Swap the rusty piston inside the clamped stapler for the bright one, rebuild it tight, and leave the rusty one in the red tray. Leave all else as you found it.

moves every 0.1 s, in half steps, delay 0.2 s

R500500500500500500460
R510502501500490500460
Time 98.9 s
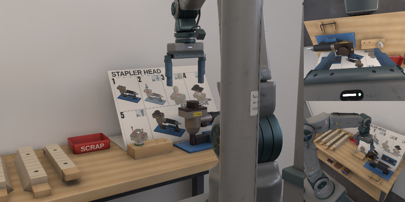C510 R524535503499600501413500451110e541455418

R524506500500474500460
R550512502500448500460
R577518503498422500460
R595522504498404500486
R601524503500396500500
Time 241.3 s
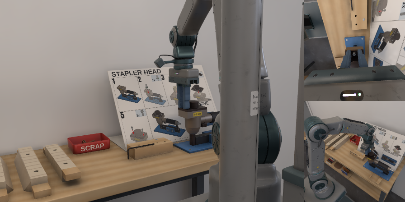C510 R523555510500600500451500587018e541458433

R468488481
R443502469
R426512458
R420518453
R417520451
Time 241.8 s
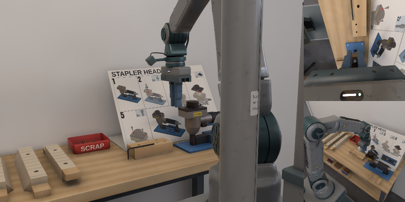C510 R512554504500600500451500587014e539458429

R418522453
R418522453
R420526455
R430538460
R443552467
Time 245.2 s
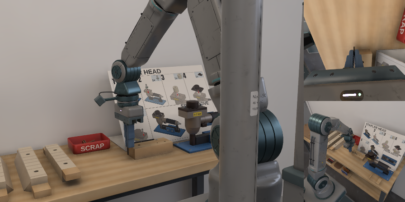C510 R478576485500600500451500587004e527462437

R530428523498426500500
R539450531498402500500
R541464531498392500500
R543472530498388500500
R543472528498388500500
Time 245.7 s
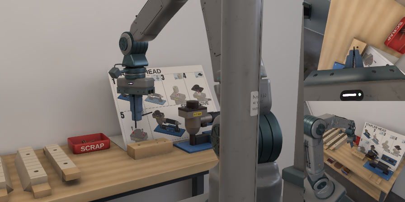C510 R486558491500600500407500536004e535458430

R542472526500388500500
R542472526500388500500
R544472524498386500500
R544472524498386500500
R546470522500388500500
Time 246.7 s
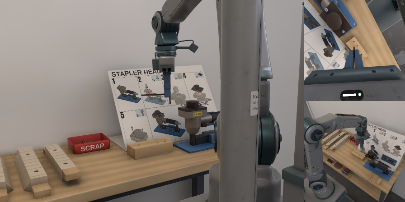C510 R512543505500600500517500401004e544457427

R544508518500426500500
R527506512500452500500
R513504507500476500500
R506502503500490500500
hold
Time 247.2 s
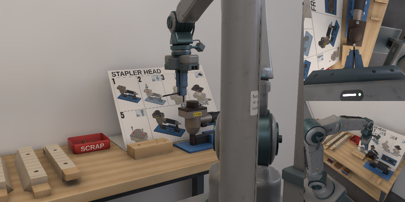C510 R522544509500600500570500428004e547457429

R500500500
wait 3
R500504500
R500508500500498500500
R500512500
R502510500500498500500
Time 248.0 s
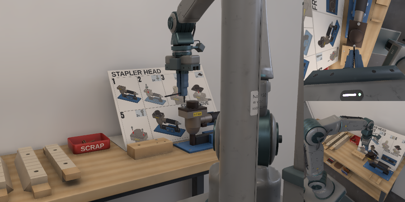C510 R522545509500600500571500430004e547457430

R500506500
R500504498
R498504498
R498504498
R500506500
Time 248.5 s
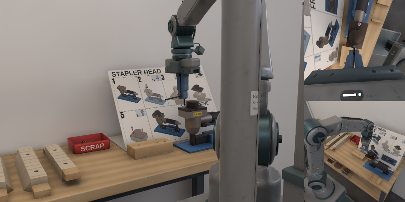C510 R522547509500600500572500430004e547458430

R500506500
R500506500
hold
hold
R500504500498488500500
R500502498498476500500
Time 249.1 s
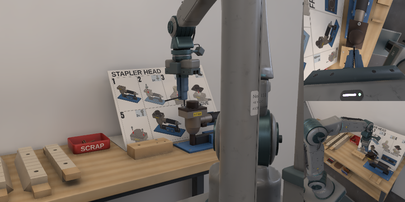C510 R522548509500600501572500430004e547458430

R502502498500474502500
R502500498500482502500
R500498500500508500500
R498498502500534498500
R498500502500540500500
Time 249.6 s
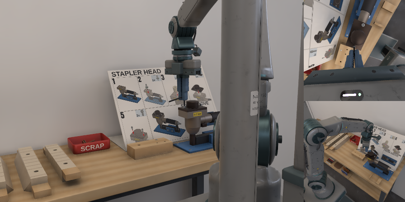C510 R522548509500600500580500439004e547458430

R498500502500536500500
R498500500500530500500
R498500500500520500500
R500502500500494500500
R500506498500470500500
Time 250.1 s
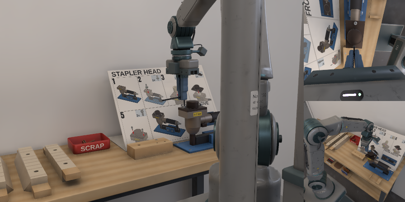C510 R521548509500600500558500419004e547458430

R500504498500474500500
R500502500
R500502500
hold
R500502500498508502500
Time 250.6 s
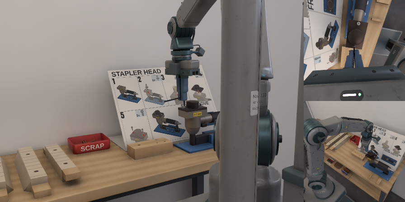C510 R522548509501600500569500428004e547458430

R498500502500548502500
R496500504500590500500
R497500506500608498500
R497500506500612500500
R499500508502614500500
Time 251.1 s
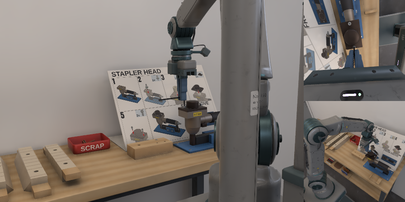C510 R521548510500600500511500401004e546458431

R501500508502614500500
R503500508500614500500
R503500508500612500500
R505498506502612500500
R504498504502614500500
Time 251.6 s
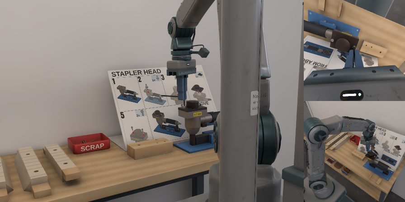C510 R522548512500600499425500434004e544458433

R506498503502614500500
R506500501500612500500
R506500499502612500500e502500498
R508500499502614498500
R506500497500614500500
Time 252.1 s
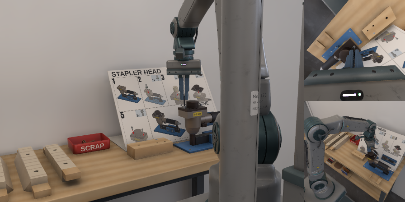C510 R524548512500600500410500544004e543458432

R506500495500614500500
R503500494502612498500
R503500494502612498500
R501500492502614500500
R499500492500614500500
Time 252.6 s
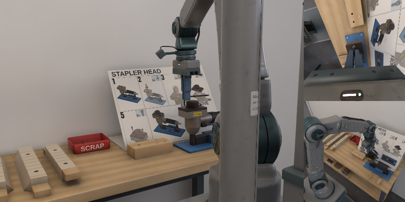C510 R525548510500600500494500600004e541458430

R497500492500614500500
R497500494500606498500
R498500496500566500500
hold
hold
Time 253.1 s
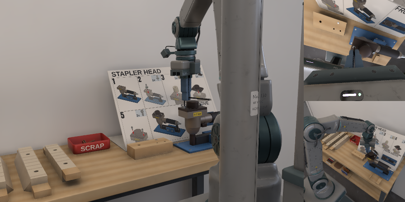C510 R525548509500600500569500573004e540457429

hold
R500494500500490500500
R500490502500476500500
R502492504500440500500
R505496506500402500500
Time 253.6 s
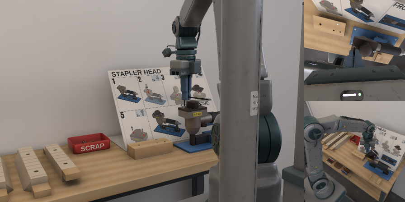C510 R525547509500600500563500577004e540457428

R503498508500386500500
R501500508500384500500
R499500508498384500500
R497500508498384500500
R495500507498384502500
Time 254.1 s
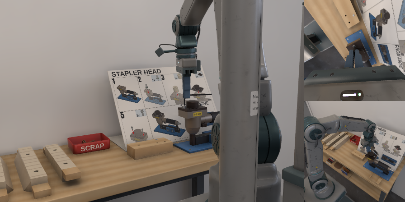C510 R525547511500600500468500595004e541458430

R492500505498382502500e511502509
R492500505500382500500
R494500503500384500500
R492500501498384500500
R492500499498384502500
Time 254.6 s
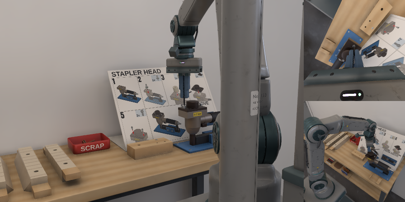C510 R523547512500600500401500515004e543458432

R492500497498382502500
R493500495500382500500
R495500494500384500500
R497500492500384500500
R497500492498382502500
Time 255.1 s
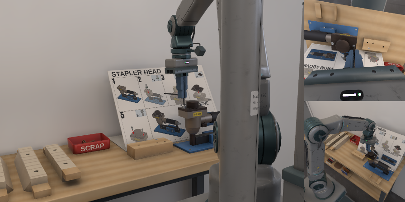C510 R521547511500600500451500413004e544458432

R499500492498382500500
R501500492500384500500
R503500492500384502500e513498493
R505500493498384502500
R508500495498384500500
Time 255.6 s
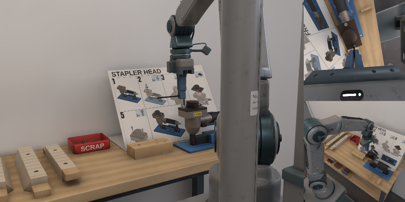C510 R521547509500600500546500411004e546458430

R506500495500382500500
R506500497500390500500
R504500500498432500500
R502502500498476500500
hold
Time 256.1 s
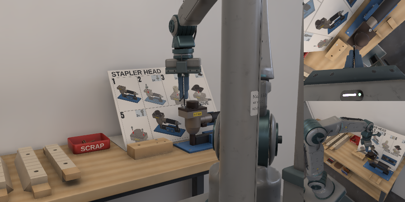C510 R523547508500600500599500485004e548458430

R500502500
R500506500
R500508500
R500506500
hold
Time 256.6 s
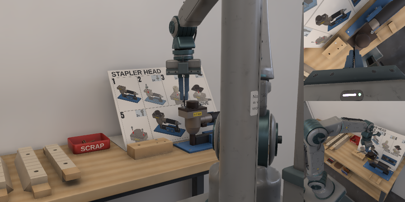C510 R523548508500600500599500487004e548458430

hold
R496500500500548500500
R494500501502598500500
R492500503502618500500
R492500505502618500500
R495500507500618500500
